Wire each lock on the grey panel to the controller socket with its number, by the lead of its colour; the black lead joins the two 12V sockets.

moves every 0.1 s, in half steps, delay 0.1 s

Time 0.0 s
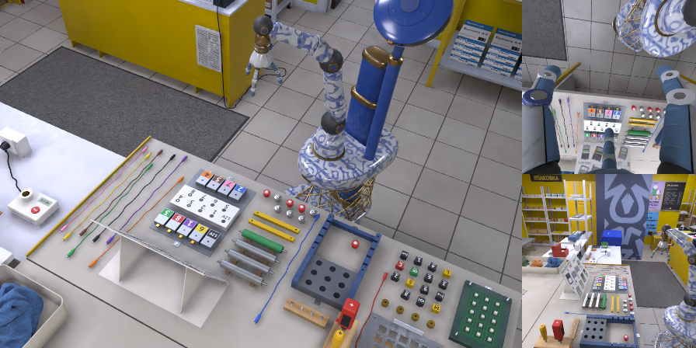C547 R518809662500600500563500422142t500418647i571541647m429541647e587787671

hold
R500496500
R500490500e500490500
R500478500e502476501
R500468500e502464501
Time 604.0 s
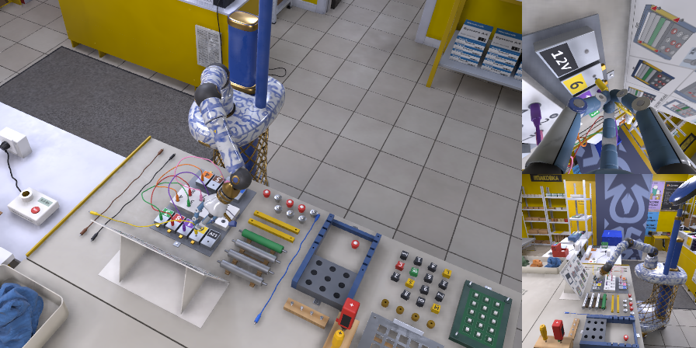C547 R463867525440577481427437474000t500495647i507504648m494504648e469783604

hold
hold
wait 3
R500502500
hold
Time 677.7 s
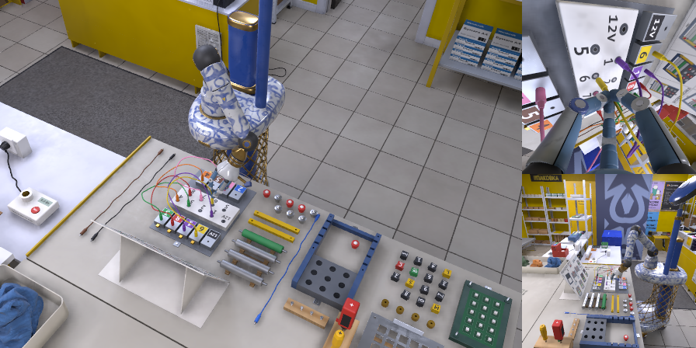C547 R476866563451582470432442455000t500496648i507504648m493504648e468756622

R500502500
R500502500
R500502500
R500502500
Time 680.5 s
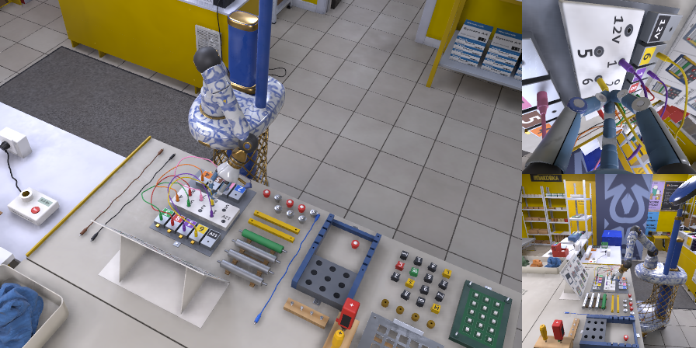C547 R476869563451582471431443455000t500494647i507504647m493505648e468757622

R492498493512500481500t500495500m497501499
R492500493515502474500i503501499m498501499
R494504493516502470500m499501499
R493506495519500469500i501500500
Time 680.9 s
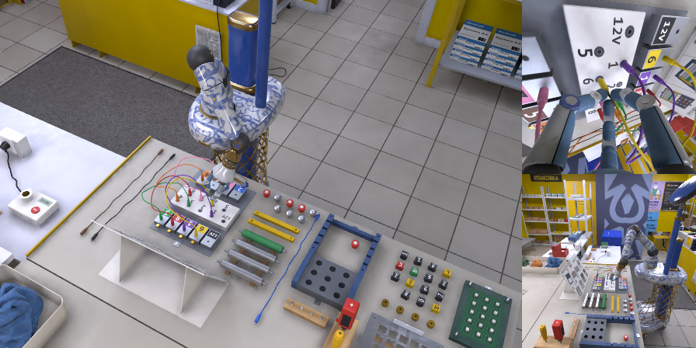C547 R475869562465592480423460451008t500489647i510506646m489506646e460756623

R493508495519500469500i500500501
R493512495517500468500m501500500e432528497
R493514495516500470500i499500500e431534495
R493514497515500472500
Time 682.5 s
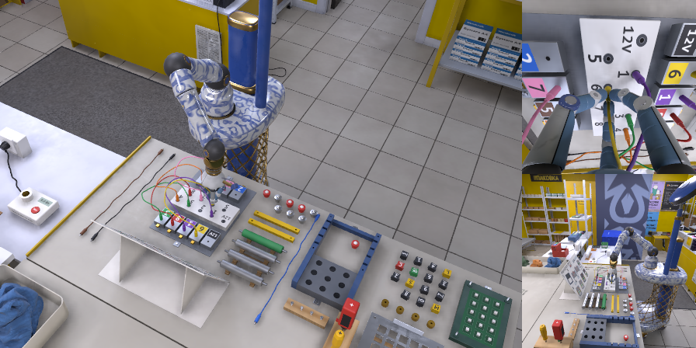C547 R474873562495600497416494447006t500488647i508504647m488506646e442764622

R500514500
R500514500
R500514500t500505498
R500516500
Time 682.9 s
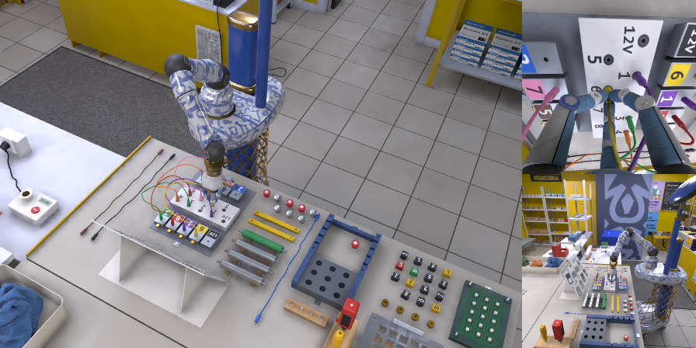C547 R474874562495600497416494447005t500490646i508504646m490506646e442765621

R499518502
hold
hold
R499508502
R499500502t500502499i496498498m504496498
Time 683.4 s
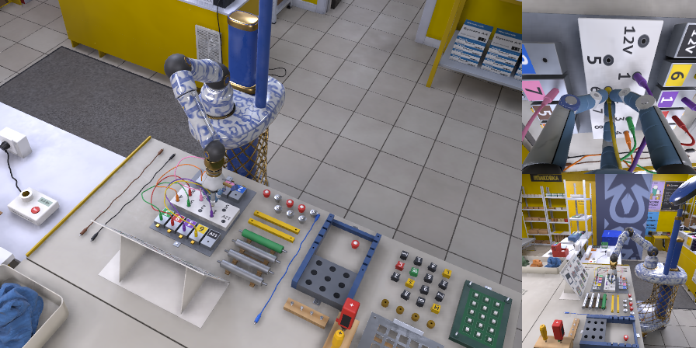C547 R474874562495600496416494447005t500490646i508505646m491507645e442765621

R499496502t500498500i501501500m500499500
R499492502t500495501i504503501m497501501
R503478503i504503501m497501501
R510460506m497501501
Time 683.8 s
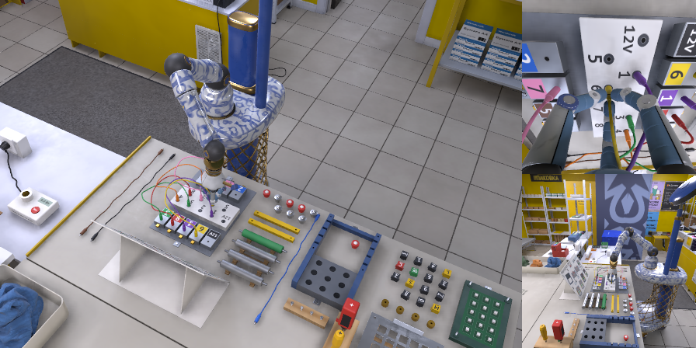C547 R474872562495600497416494447012t500486646i511507647m488507646e443764622

R524442516
R534428522e513460533
R531410521500496500500e508458540
R516400515501490498500e502462544
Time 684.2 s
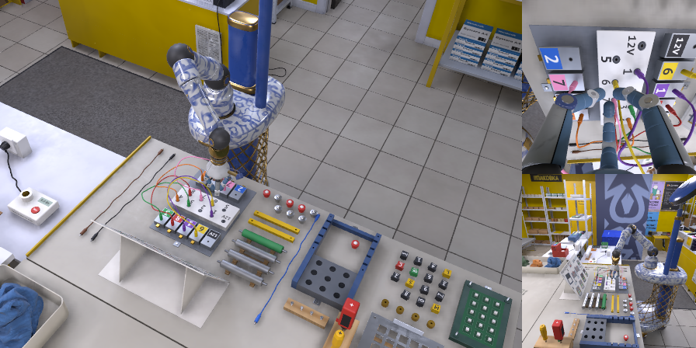C547 R480858566495600496416494446014t500485647i513508647m487508647e445756629

R494398509503472497500e491470546
R476406501505452498500e477482538
R454426497505438498500e463496529
R440446494505430498500e453508522
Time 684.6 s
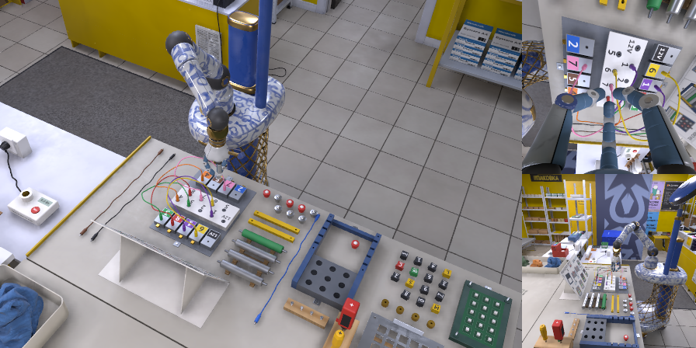C547 R476838567498600497436496423014t500485647i513508647m487508647e441751638

R428464493505426498500e446522513
R420476490505422498500
R415486486507422498500
R413492485508424501500
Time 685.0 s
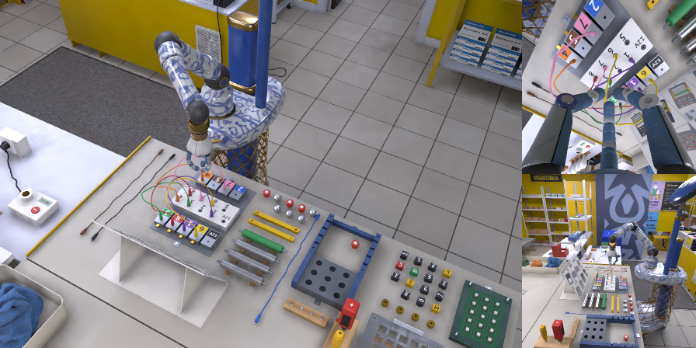C547 R460832565500600500485500401014t500485647i513508647m487508647e430756640

R411496485508422501500
R408498483507422503500e460544487
R407500481509422506500e464546482
R405504480510422506500
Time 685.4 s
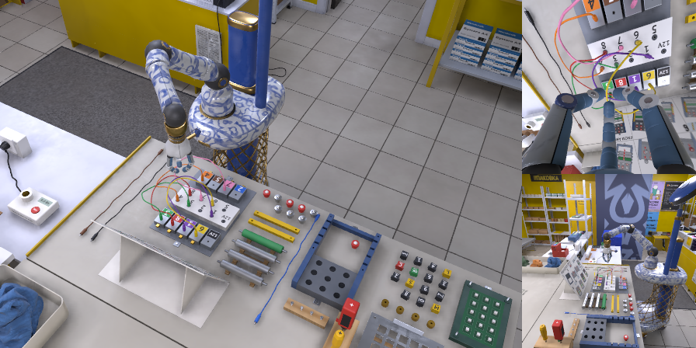C547 R441832562498600505539506408014t500485647i513508647m487508647e421765638

R405508478510422508500
R404512477509422510500
R404514477509422514500
R401518478508422518500e489530485
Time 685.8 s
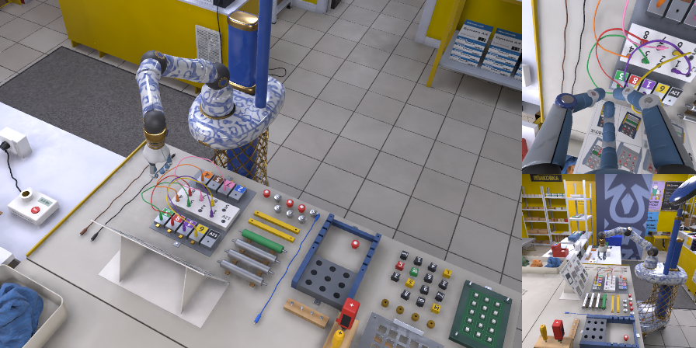C547 R420834558488599509581515444014t500485647i513508647m487508647e418773634

R404520477507424520500e486528492
R404524477504426523500e482522502
R404528475502426527500
R406532476500426528500
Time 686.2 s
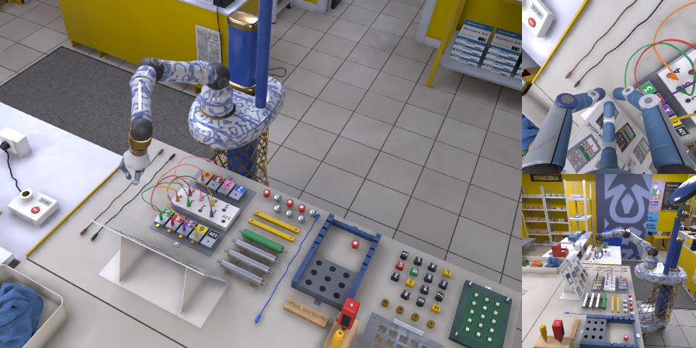C547 R400839553471596502595529493014t500485647i513508647m487508647e415778634

R408538477495426528500
R411542480491428529500e455516549
R415550482489428528500e450524558
R419558481486430525500e449530559
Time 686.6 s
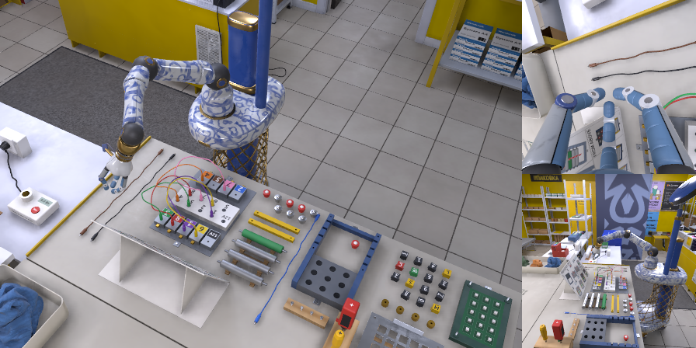C547 R383846549458589483583545533014t500485647i513508647m487508647e409780639

R427566482483434521500e448540561
R436570483482440519500e451552558
R446580485481446516500e458560548
R456588487482454512500e465570536
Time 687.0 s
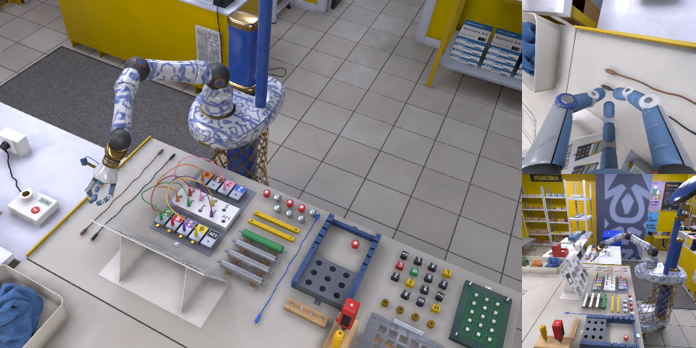C547 R366862544460579453551561561014t500485647i513508647m487508647e397792653

R470586488486466508500e474570518
R478580489492476503500e484564509
R489564489495484502500
R494546493
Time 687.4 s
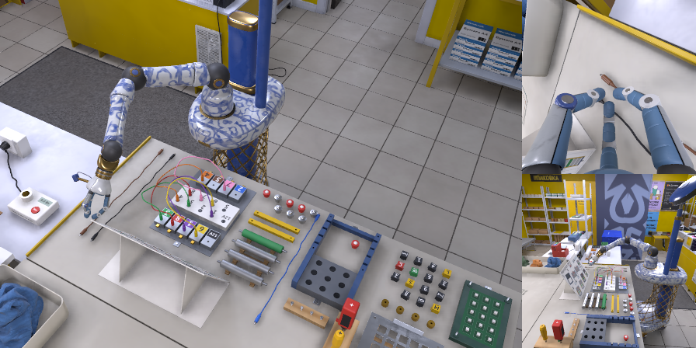C547 R361878542467575442536567565014t500485647i513508647m487508647e393805655

R499524497
R501508498498498499500
hold
R500498500500500500500
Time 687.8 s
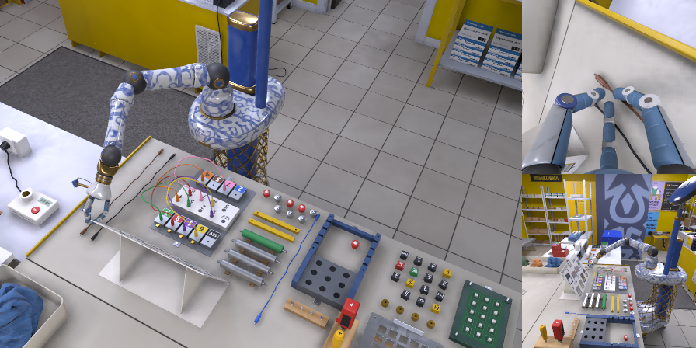C547 R360882541468574441535567565014t500485647i513508647m487508647e393807654

R500498500
R497500497
R494502493500498500500
R495504490
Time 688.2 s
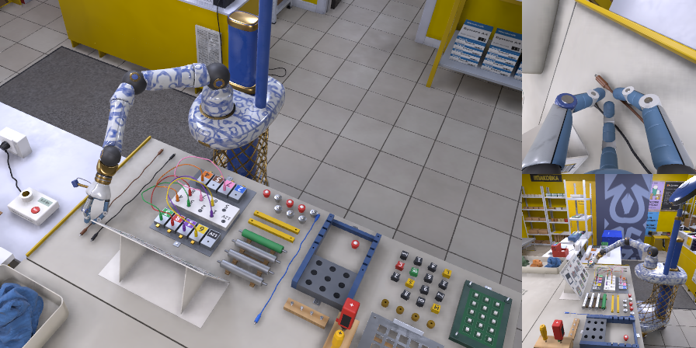C547 R360882541468574441535567565014t500485647i513508647m487508647e393807654

R495504490
R495504491500498500500
R495506491
R495508491
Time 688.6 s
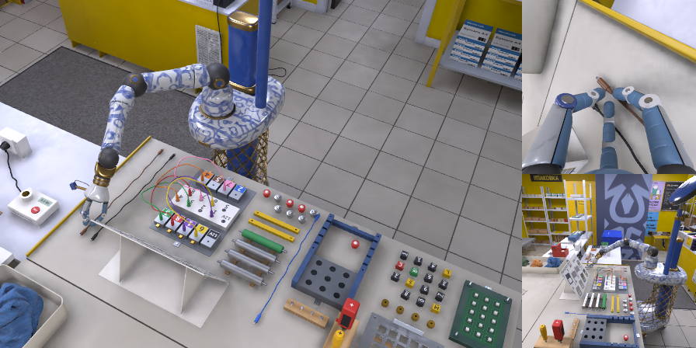C547 R359883539469574440534567566014t500485647i513508647m487508647e394809652

R498508495
R498506499
R500506500
R500506500
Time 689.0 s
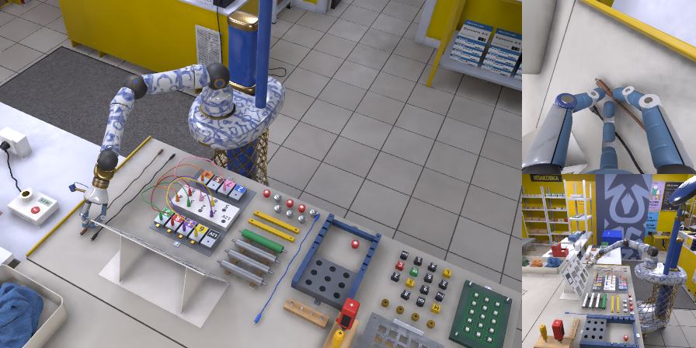C547 R358884538469574440534567566014t500485647i513508647m487508647e394810651

R500506500
R500506500
R500506500
R500498500m500501500
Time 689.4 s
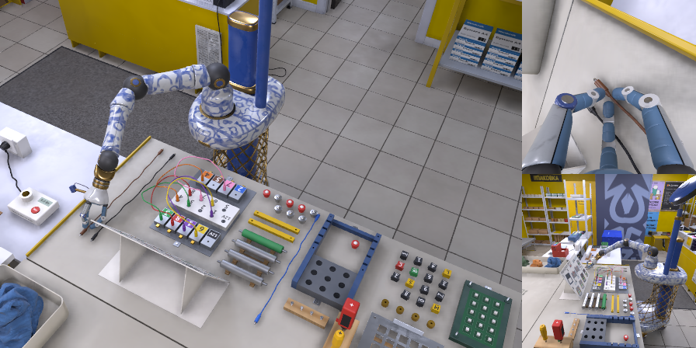C547 R358885538469574440534567566013t500485647i513507646m487506646e394811650

R500498500
hold
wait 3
R500502500t500505500i496498500m504498500
hold
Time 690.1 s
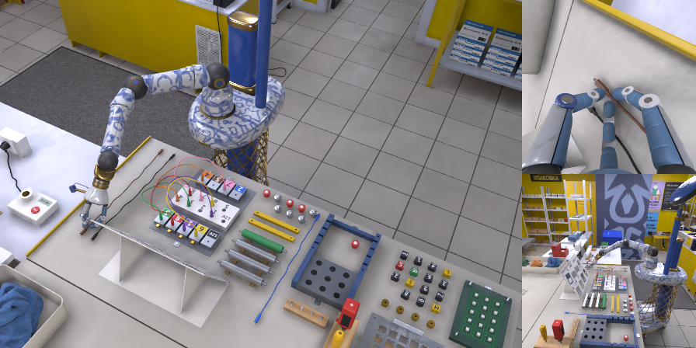C547 R358885538469574440534567566014t500485647i513507647m487507646e394810650

R500504500t500505500i495498500m504498500
R500504500t500505500i495498500m504498500
R500504500t500505500i496498500m504498500
R500506500t500505500i495498500m505498500
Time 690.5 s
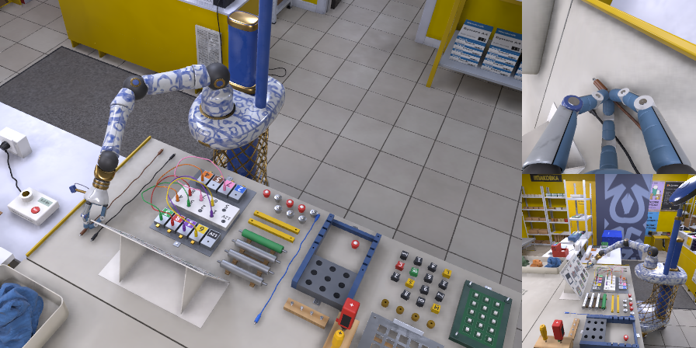C547 R358886538469574440534567566001t500492647i508504647m491504647e394810650

Rt500506499i494498499m505498499
R501504498t500502499i493498499m506498499
R499496497i493497499m507498499
R499486497t500506497i493498497m506498497
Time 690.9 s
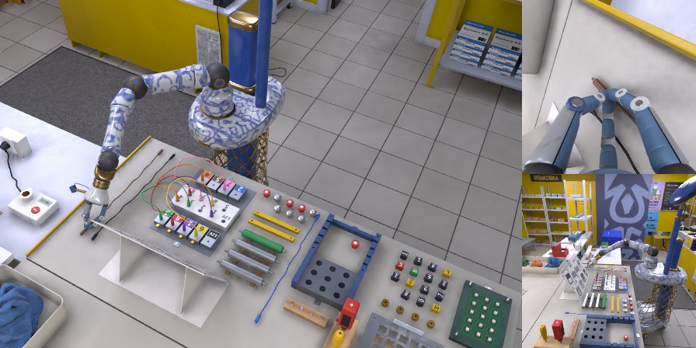C547 R358885538469574440534567566000t500492648i507502648m492503648e394810650

R499472497t500512495i488495493m512495493
R500460500t500513495i487494492m513494492
R500456500t500512494i486493491m514493491
R500460500t500512494i485491490m515492491e499484508
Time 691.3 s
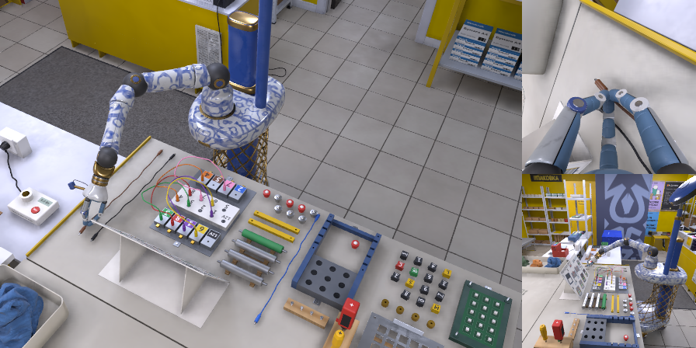C547 R358878538469574440534567566000t500494648i506504649m493504648e395806651

R500474500t500513493i484490489m516491490
R499490502t500514492i483490488m517491489
R500498500i482490488m517490489
hold
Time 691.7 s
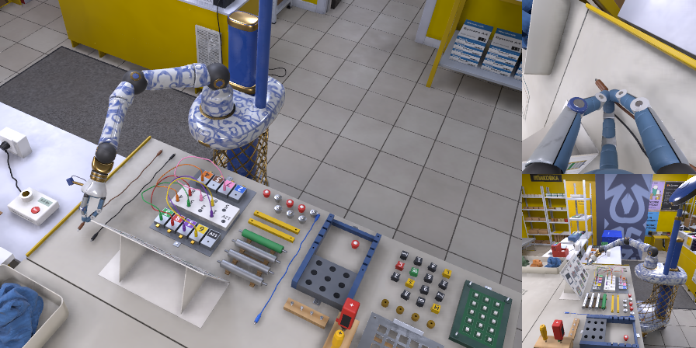C547 R358875538469574440534567566000t500495647i506504648m493504648e394805652

hold
R502472501500502500500
R504442501
R506410502503502499500
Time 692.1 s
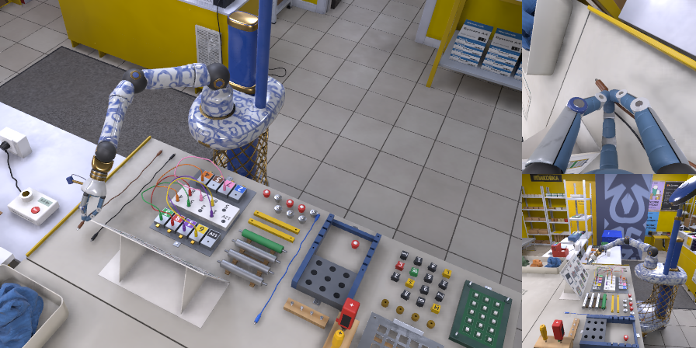C547 R359870538469574441535567565000t500495647i506504648m493504648e395801653

R508392501505502498500e510450508
R516382504506500496500
R526382510509500495500
R544386519513500494500
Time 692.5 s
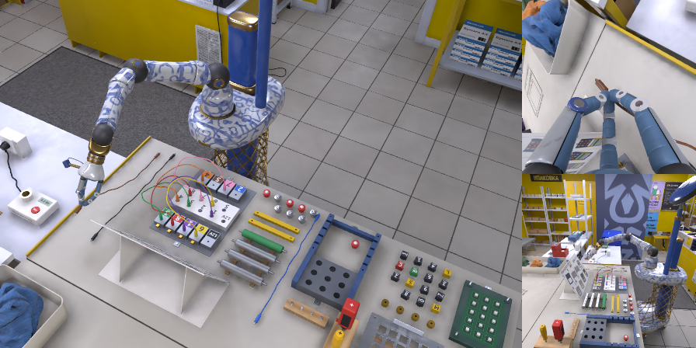C547 R362846539470577444537564568000t500495647i506504648m493504648e397789654

R563392527516498493500e524436509
R580404536519496490500e523442511
R595416543524492488500e526444510
R607432550527488487500e527446508
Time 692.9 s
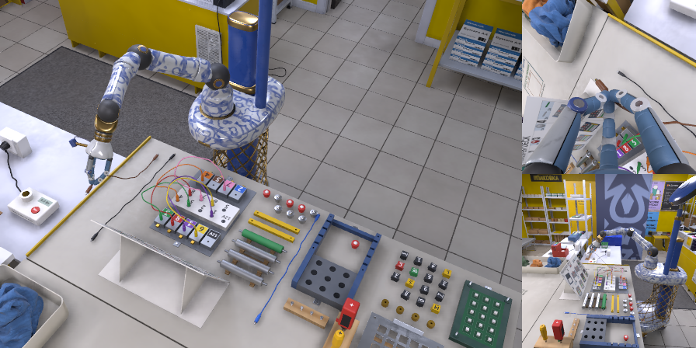C547 R378826546477585453538552576000t500495647i506504648m493504648e403776657

R614448553529484486500e527454508
R619464557531482486500e525462503
R623478559533478487500e522470498
R625494560535474488500e521478491
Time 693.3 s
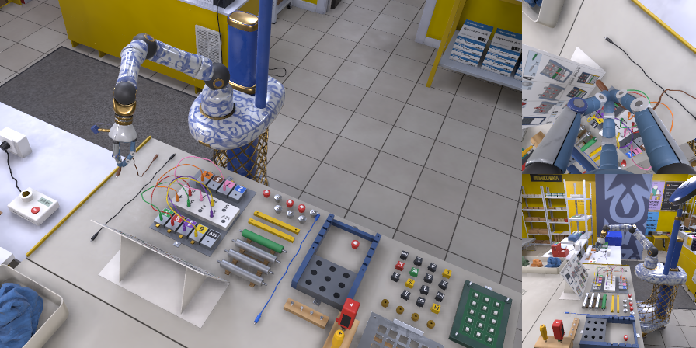C547 R400818557488594467533535588000t500495647i506504648m493504648e407769659

R627504558537470489500e517486483
R627514554538466491500
R624522551537464493500
R622534545538462496500
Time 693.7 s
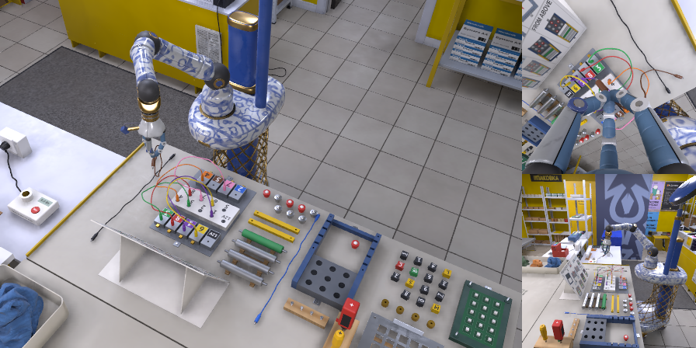C547 R426820569498599490513510599000t500495647i506504648m493504648e411765656

R617542541539462498500
R609554534540460503500
R601564527540460507500
R590576518537460510500e543542401
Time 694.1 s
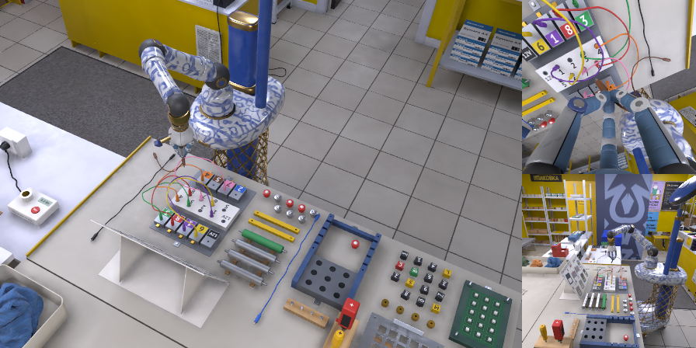C547 R452831579495598520482479596000t500495647i506504648m493504648e419767639

R575586510534462511500e548554400
R556592505534466513500e552560406
R542592502532472517500e556564412
R530586501528476517500
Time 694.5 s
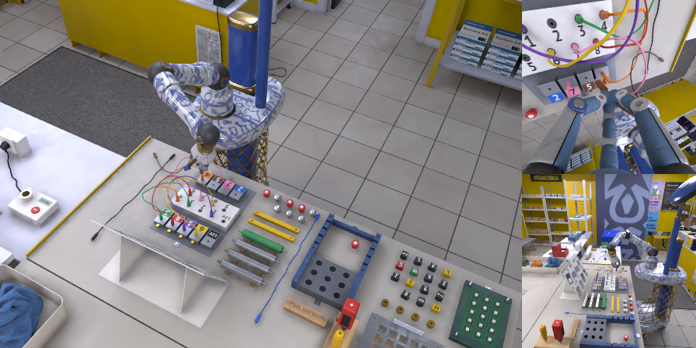C547 R464849580478589540463454581000t500495647i506504648m493504648e429779619

R526576504521480517500
R529560509516484513500
R532546512512488509500
R530532516507492505500
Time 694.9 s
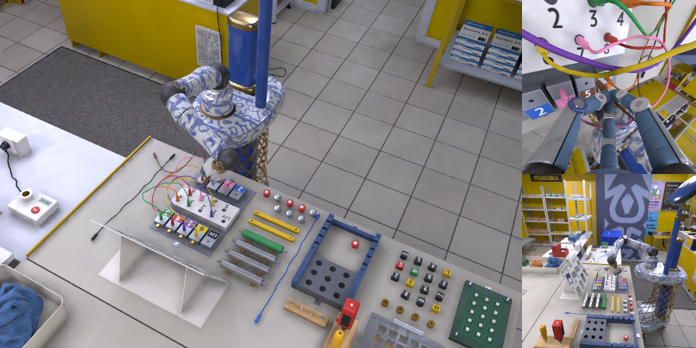C547 R470862582464580548459440569000t500495647i506504648m493504648e439788609

R529522520505494504500
R523512518502496501500
R516506513
R508502507
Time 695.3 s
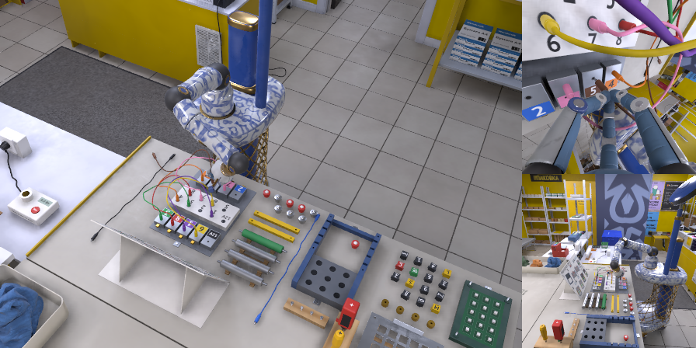C547 R474866585461578549458438566000t500495647i506504648m493504648e442790607

R503500503500500500500
R500500500
hold
hold
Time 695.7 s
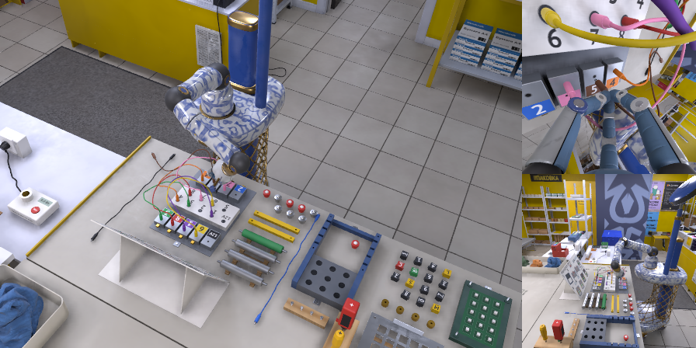C547 R475866586461578549458438566000t500495647i506504648m493504648e442790607

hold
hold
hold
R497504501
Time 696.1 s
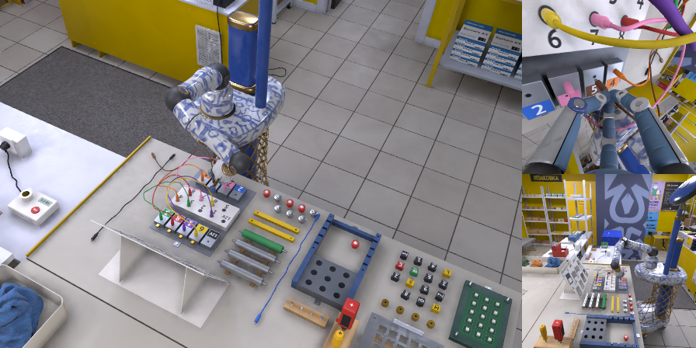C547 R475866586461578549458438566000t500495647i506504648m493504648e442790607

R495510502
hold
hold
hold
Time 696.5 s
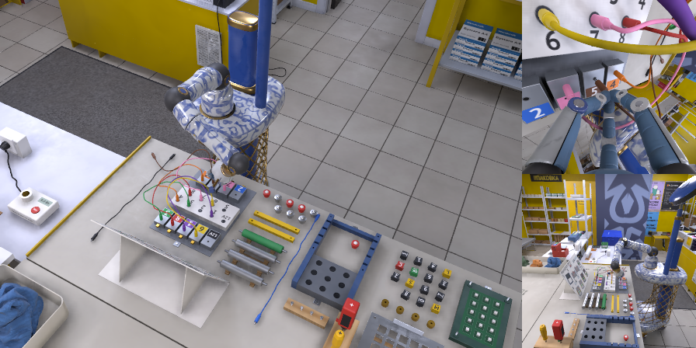C547 R474867586461578549458438566000t500495647i506504648m493504648e442790607

hold
R499500502
R499502502
R499502502
R499502502
R499502502
R500502500
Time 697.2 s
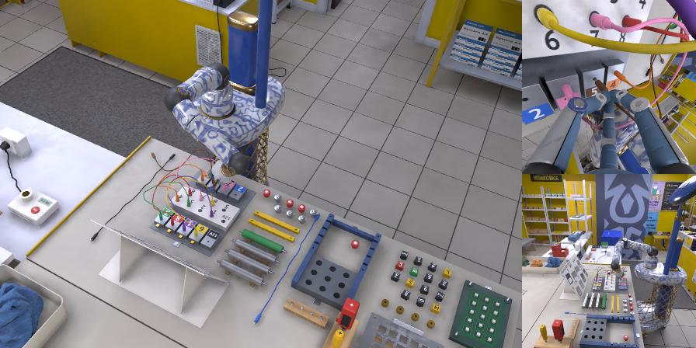C547 R474868586461578549458438566000t500495647i506504648m493504648e441790607

R500502500
R500502500
R500502500
R500502500
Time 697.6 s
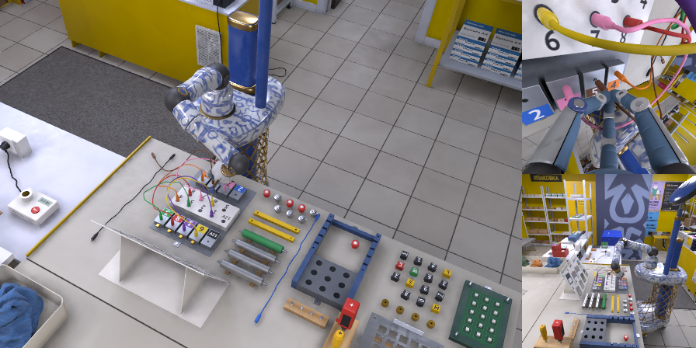C547 R474868586461578549458438566000t500495647i506504648m493504648e441791607

R500502500
R499502502
R500504500
R500504500
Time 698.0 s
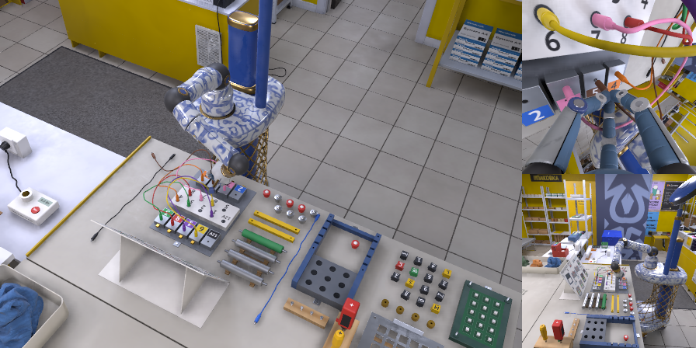C547 R474869586461578549458438566000t500496647i506504648m493504648e441791607

R500500500
Rt500513493i483489488m516490489
Rm517490489
hold
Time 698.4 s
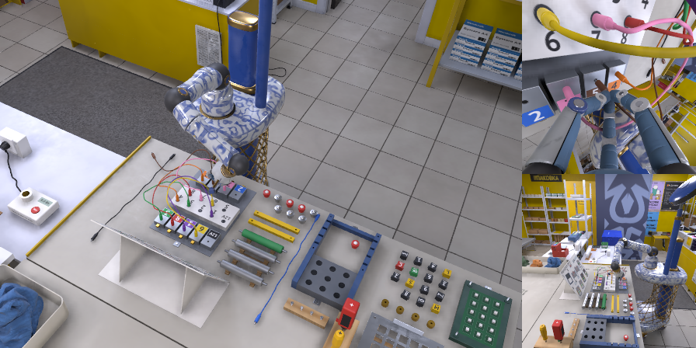C547 R474869586461578549458438566000t500495647i506504648m493504648e441791607

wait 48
R502500501
R504502501
R504506501
R502508501
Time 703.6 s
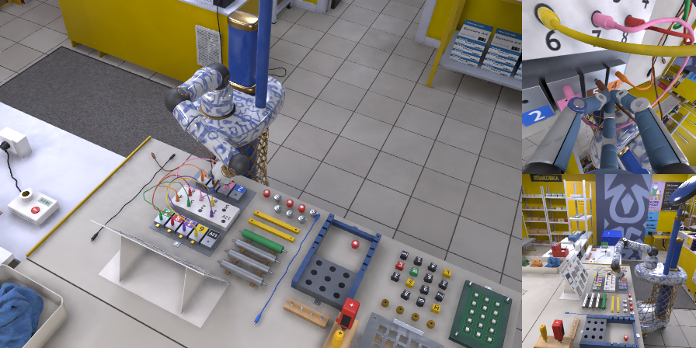C547 R475869586461578549458438566000t500495647i506505648m494504648e442791607

R501510498
R501512498t500509495i486491491m513492491
Rt500506497i490492494m510493494
hold
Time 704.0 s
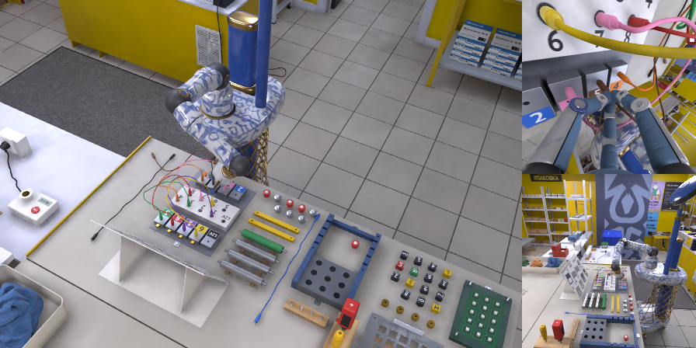C547 R475870586461578549458438566000t500497647i506506648m494506648e442792606

hold
hold
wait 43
R500506500
R500508500
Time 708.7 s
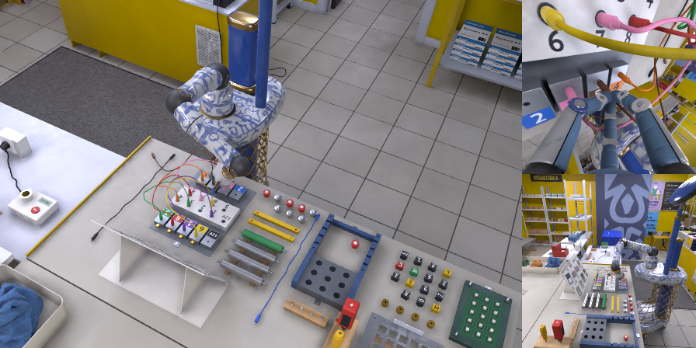C547 R475870586461578549458438566000t500497647i506507649m493506649e442792606

hold
R498510499
hold
hold
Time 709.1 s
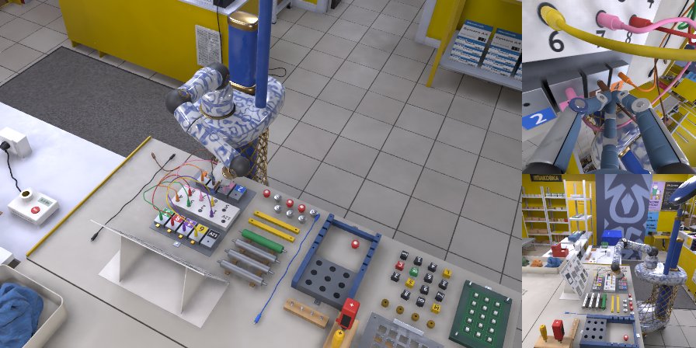C547 R475871586461578549458437566000t500497647i506507649m493507649e442792606

hold
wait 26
R500502500t500505497i491491494m509492494
R499496502t500500498i496494495m505494495
R496494505495500496500t500494499i502497497m499498497
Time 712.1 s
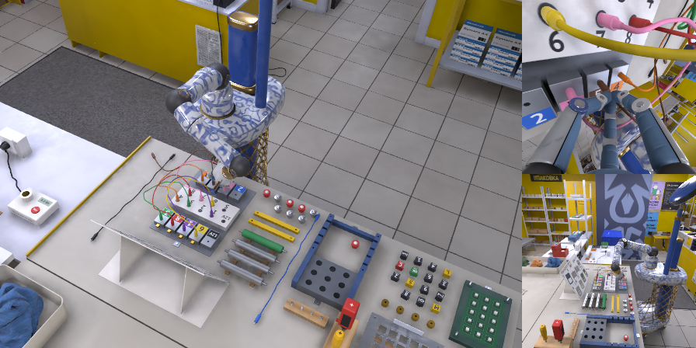C547 R475870586461578549458438566000t500496647i506506648m493506648e442792606

R493494506490498492500t500493500i504500498m497500498
R493496508482498486500
R493498508479500483500
R493498506478500480500m498502500
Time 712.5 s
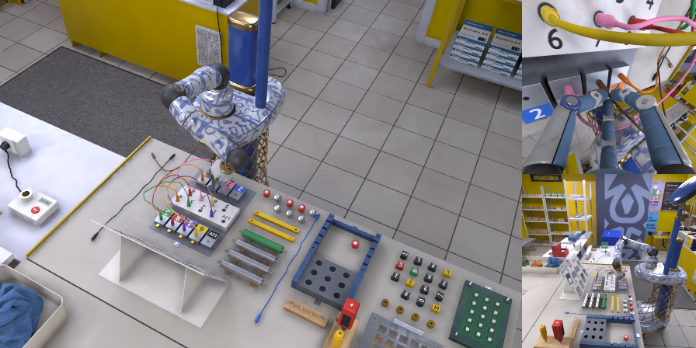C547 R474870587467586540453449572006t500489647i510506646m491504646e435787612

R494500504476498478500m499503501
R496502505476498478500m499503501
R496506505476500480500e445492543
R496506505476500480500
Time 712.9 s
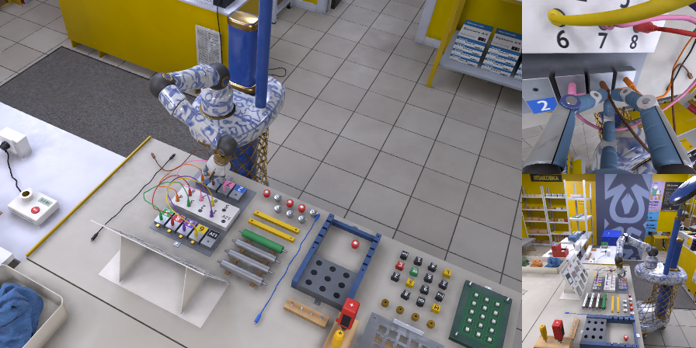C547 R473870588480595523446469578008t500489647i510506646m490507646e425783620

R496508505476500478500m500499500
R495508507478500479500
R496508505478500480500
R499504504485500488500
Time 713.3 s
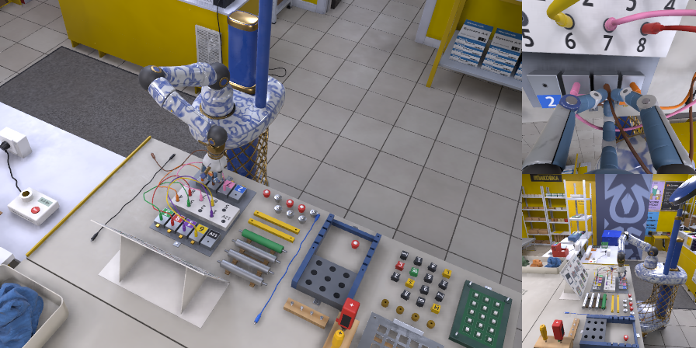C547 R473872588494600507443491582007t500489647i510506646m490506646e415782630

hold
hold
R501502496i498499500m502499500
R500502494i496497500m504498500
